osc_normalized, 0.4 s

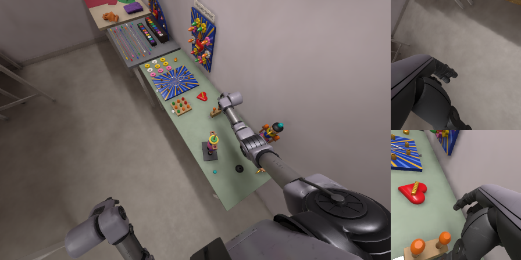R 632 -467 137, 12 17 -98, 79 -62 -1, 58, tips 15 -2 124, 25 99 126, 5 43 74, -11 40 66, -27 38 59. L 276 329 274, -34 28 -90, -93 1 36, 96, tips 15 12 123, 26 -105 124, 5 -106 125, -16 -106 122, -40 -102 103. Base. Head -28 66. Camera 213 -28 935, 36 -19 -91, -47 -88 0

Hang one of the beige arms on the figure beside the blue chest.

[-0.008, 0.000, -0.070, 0.000, 0.000, 0.000, 0.30, 0.002, 0.086, 0.001, -0.008, -0.084, 0.000, 0.000, 0.000, 0.000, 0.000, 0.000, 0.000, 0.000, 0.000, 0.000, 0.000, 0.000, 0.000, 0.000, 0.000, 0.000, -1.00, 0.000, 0.000, 0.000, 0.000, 0.000, 0.000, 0.000, 0.000, 0.000, 0.000, 0.000, 0.000, 0.000, 0.000, 0.000, 0.000, 0.000, 0.000, 0.000, 0.000]
